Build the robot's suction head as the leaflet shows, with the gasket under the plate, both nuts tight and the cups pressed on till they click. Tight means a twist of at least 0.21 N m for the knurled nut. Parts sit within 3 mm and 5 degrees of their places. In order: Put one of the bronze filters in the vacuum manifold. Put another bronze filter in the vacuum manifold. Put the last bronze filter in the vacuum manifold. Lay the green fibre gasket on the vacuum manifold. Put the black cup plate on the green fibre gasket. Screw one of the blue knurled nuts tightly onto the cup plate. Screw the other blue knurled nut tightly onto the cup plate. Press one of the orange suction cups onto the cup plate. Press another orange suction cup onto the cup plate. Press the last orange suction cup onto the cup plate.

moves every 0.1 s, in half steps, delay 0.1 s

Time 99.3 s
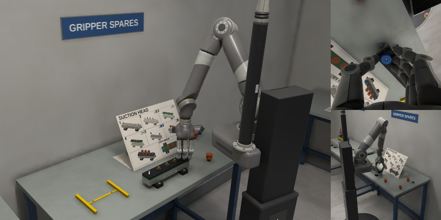C522 R530715636500600500517500401035t500470676i530528678m500528678r470528678e573558650

R500500500500444500500
R500500500500482500500
R500500498500498500500
hold
hold
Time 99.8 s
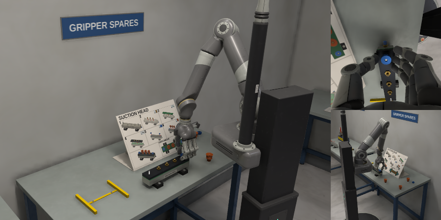C522 R530715636500600500558500419035t500470676i530528678m500528678r470528678e574559653

hold
Rt500505500i500494500m500495500r500495500
R500500500500502500500
R500500500500504500500t500505500r500495500
R500500500500510500500t500505500i500496500m500495500r500495500
R500500502500544500500t500505498i500497499m500497499r500497499
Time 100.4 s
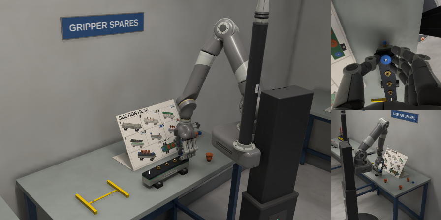C522 R530715635500600500556500417027t500474676i530522678m500524678r470523678e574559653

R500500500500582500500t500516494i500492497m500491497r500492497
R500498500500598500500t500525489i500487495m500486495r500488495
R500498500500600500500t500523490i500489496r500490496e490490479
R500498498500600500500i500492498m500484495r500493498
R498498496500600500500t500517493i500497500
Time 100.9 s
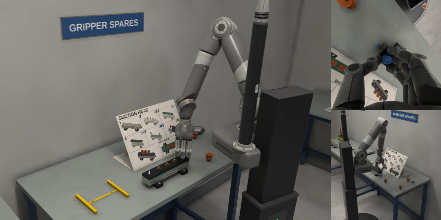C522 R531715636500600500469500405022t500480674i530509674m500525678r470510674e571557647

R498498496500600500500t500514495i500501501m500485496r500500501
R496498496500600500500t500511496i500503502m500487497r500503502
R496498498502600500500t500509497i500505502m500489497r500504502
R496498500502600500500t500506498i500505502m500491498r500505502
R496498500500600500500t500504499i500505501m500492498r500505501
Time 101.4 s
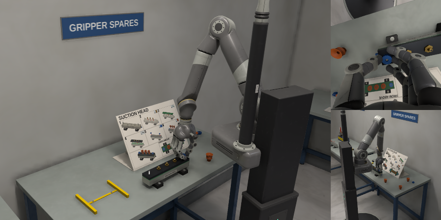C522 R531715635500600500407500463023t500479675i530512676m500525678r470512675e567554640

R496498502500602500500t500503499i500504501m500493498r500505501
R498498504500602500500t500502499i500504501m500494498r500504501
R498498502500600500500t500503499i500502501m500493498
R500500502500600500500t500506498i500501500m500492498r500500501
R500500502500600500500t500511496i500497499m500491497r500497499
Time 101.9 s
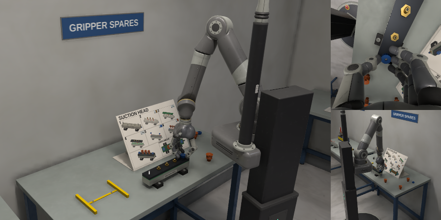C522 R530715635500600500417500556024t500476676i530517677m500523678r470518677e563552632

R500498502500600500500e488498479
R500498502500600500500
R500500502502600500500
R500498502502600500500m500492498
R500498504500600500500
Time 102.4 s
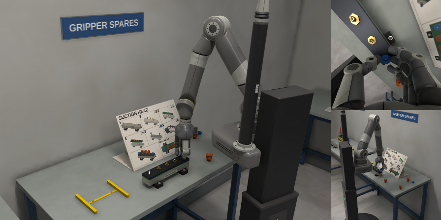C522 R530715635500600500510500599023t500476676i530514676m500523678r470515676e558552624

R500500504500600500500t500510497
R502498504500600500500
R502498504500600500500e492500481
R502500504500600500500
R502498504500600500500t500509497i500501500r500501501
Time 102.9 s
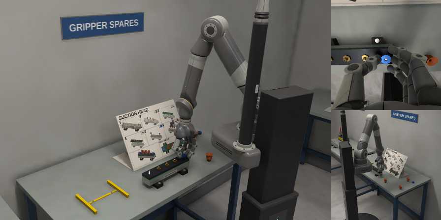C522 R530715635500600499583501556023t500476676i530514676m500523678r470515676e555552619

R502498504500600500500m500493498
R502500502500600498500t500508498
R502500502500600498500e485504470
R504498502502592500500t500507498i500501501m500493498
R504498502502558500500t500505498m500494498r500501500
